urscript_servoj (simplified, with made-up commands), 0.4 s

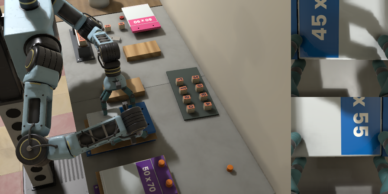R joints -36 54 40 120 92 -99 8, 302 -373 94, -1 45 -89, 100 2 0, 99, tips 19 -57 131, 19 58 131, -19 58 131, -19 -57 131. L joints 45 -12 -72 93 -137 86 -91, 300 -235 93, 1 -45 -89, -100 -3 0, 97, tips 19 57 131, 19 -56 132, -19 -58 131, -19 57 131. Torso joints 683. Base. Camera 162 -1129 1101, 18 66 -73, 97 -26 0
right: servoj([-0.6343, 0.9506, 0.6959, 2.0882, 1.5987, -1.7277, 0.1457])
right: rq_move(29)
right: set_thumb([0.019, -0.057, 0.131])
right: set_index([0.019, 0.058, 0.131])
right: set_middle([-0.019, 0.058, 0.131])
right: set_ring([-0.019, -0.057, 0.131])
left: servoj([0.7836, -0.2062, -1.2593, 1.6206, -2.3851, 1.4996, -1.5891])
left: rq_move(33)
left: set_thumb([0.019, 0.057, 0.131])
left: set_index([0.019, -0.056, 0.132])
left: set_middle([-0.019, -0.058, 0.131])
left: set_ring([-0.019, 0.057, 0.131])
set_torso([0.683])
set_base([0.000, 0.000, 0.0000])

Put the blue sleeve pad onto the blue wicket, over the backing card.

right: servoj([-0.6409, 0.9378, 0.6516, 2.0789, 1.5720, -1.6901, 0.1239])
right: rq_move(33)
right: set_index([0.019, 0.056, 0.131])
right: set_middle([-0.019, 0.054, 0.131])
right: set_ring([-0.019, -0.055, 0.132])
left: servoj([0.7654, -0.1975, -1.2860, 1.6005, -2.3989, 1.4502, -1.5984])
left: rq_move(36)
left: set_thumb([0.018, 0.056, 0.131])
left: set_index([0.019, -0.056, 0.131])
left: set_ring([-0.019, 0.059, 0.131])
set_base([0.000, 0.000, 0.0001])
